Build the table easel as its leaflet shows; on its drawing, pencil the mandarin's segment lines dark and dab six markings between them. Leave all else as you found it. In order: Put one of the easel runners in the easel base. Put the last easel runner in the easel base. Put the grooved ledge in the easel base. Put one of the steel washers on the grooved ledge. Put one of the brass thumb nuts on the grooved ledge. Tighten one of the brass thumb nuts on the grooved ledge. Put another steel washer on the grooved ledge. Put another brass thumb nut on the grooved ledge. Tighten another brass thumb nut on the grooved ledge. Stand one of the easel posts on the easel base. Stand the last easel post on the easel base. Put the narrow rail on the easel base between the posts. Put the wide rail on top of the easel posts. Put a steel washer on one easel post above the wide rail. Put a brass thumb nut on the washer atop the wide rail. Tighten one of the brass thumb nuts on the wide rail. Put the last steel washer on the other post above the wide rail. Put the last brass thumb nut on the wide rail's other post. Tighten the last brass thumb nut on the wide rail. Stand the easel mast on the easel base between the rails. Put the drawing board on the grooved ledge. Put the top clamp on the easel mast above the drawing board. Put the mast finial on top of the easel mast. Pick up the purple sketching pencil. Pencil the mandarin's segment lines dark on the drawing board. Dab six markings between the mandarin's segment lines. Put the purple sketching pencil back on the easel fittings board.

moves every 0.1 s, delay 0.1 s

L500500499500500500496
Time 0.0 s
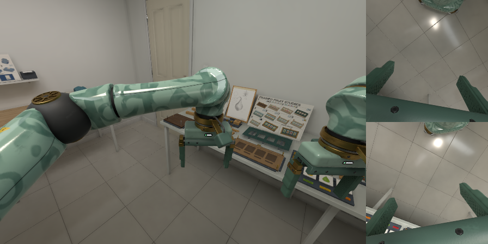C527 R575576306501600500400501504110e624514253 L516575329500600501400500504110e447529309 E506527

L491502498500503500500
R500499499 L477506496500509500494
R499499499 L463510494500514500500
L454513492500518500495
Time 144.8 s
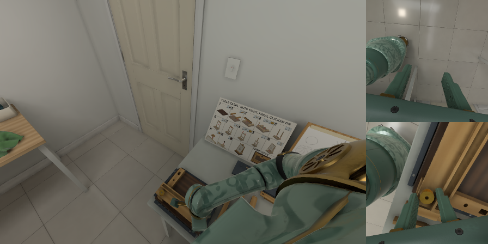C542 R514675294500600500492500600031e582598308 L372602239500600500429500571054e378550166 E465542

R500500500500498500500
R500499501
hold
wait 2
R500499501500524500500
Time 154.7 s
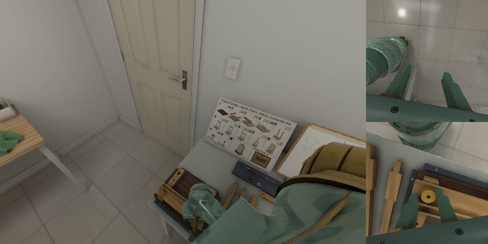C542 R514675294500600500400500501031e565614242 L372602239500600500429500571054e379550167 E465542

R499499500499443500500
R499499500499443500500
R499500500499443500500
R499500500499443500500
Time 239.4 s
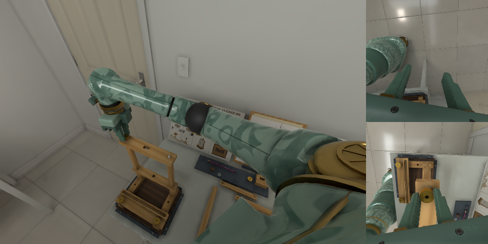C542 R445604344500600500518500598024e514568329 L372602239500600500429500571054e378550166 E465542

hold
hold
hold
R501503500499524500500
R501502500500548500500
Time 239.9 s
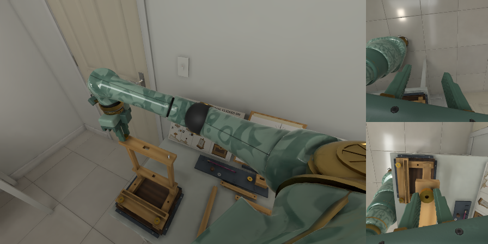C542 R445604344500600500518500598024e514568329 L372602239500600500429500571054e378550167 E465542

R501502500500558500500
R501502500499559499500
R501502500499559499500
R501502499500560499500
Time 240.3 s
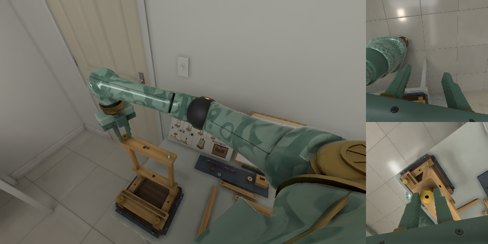C542 R445604344500600500581500559024e515564331 L372602239500600500429500571054e378550167 E465542

R501502499500560499500
R501502500500559499500e502494503
R501502500499559499500
R501502499499560499500
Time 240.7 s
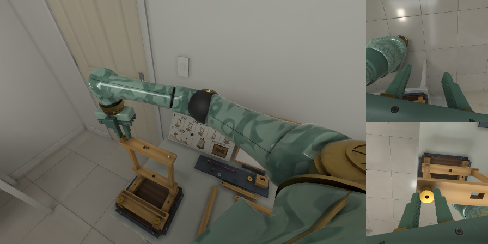C542 R445604344500600500597500477024e517560333 L372602239500600500429500571054e378550167 E465542

R501502499499560499500
R501502499499559499500
R501502499499559499500
R501502499499560499500
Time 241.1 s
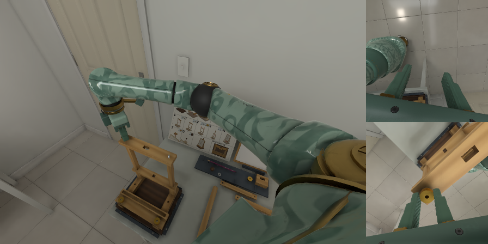C542 R445604344499600500546500411024e518556335 L372602239500600500429500571054e378550166 E465542

R501502499499560499500
R501501499499560499500
R501501499498559499500
R500502499499559500500
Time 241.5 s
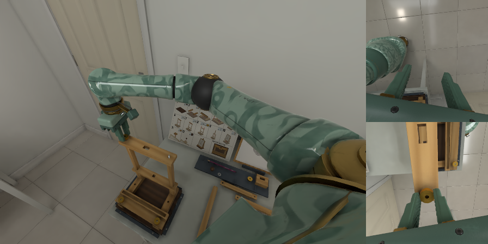C542 R445604344500600500462500408024e518551336 L372602239500600500429500571054e378550166 E465542

R500502498499559500500
R500502499499559500500
R500502499499559500500
R500502499500555499500
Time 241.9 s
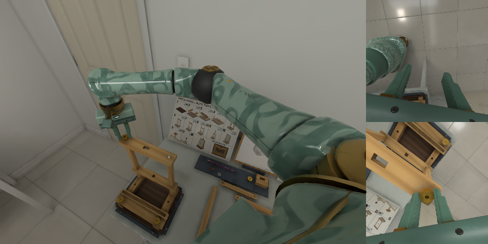C542 R445604344499600500405499469024e518546336 L372602239500600500429500571054e378550167 E465542

R500502499500536499500
R501502500500514499510
R501502500500502500507
R501500500500496500500
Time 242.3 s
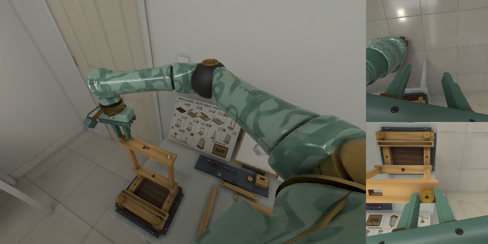C542 R445604344499600500402499522034e518542336 L372602239500600500429500571054e379550166 E465542

R501499500500477500500
R500499500500456500500
R500500500500446501500
R500500500500444501500
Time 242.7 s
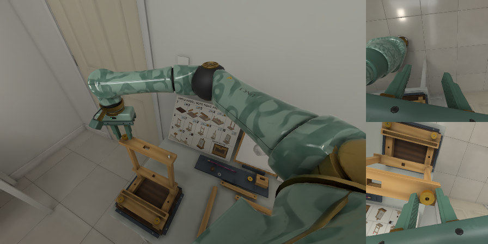C542 R445604344499600500401499489031e518544336 L372602239500600500429500571054e378550166 E465542

R501500500500444500500
R501500500500444500500
R500500500500443500500
R500499500500443501500
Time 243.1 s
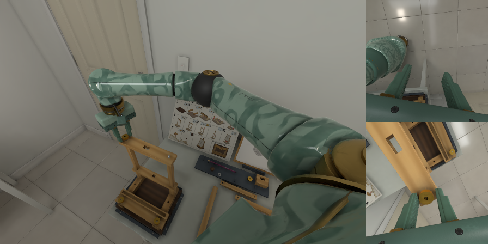C542 R445604344500600499441499420031e518549336 L372602239500600500429500571054e378550166 E465542

R501500499500444501500
R501500500500444501500
R500500500501444500500
R500499500501444500500
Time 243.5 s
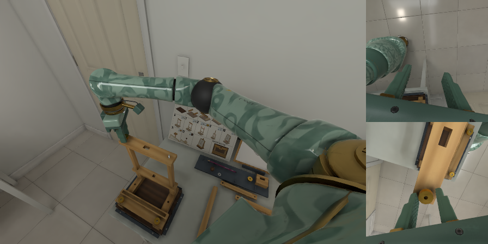C542 R445604344500600499519499402031e518554335 L372602239500600500429500571054e378550166 E465542

R501500500500444501500
R501500500500444501500e498514496
R501500500500444501500
R500500500500443500500
